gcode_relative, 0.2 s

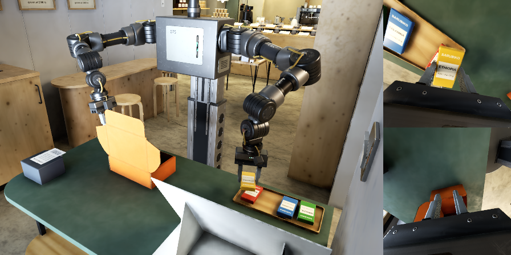R 516 -141 160, -1 24 -97, -100 1 1, 30. L 441 503 82, 0 0 -100, 38 -92 0, 51. Base. Camera 1262 775 672, -77 -49 -42, -55 84 2

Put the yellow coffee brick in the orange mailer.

T2 G91 G1 X7.7 Y-43.8 Z11.1 A0.0 B-0.3 C10.8 S39.7
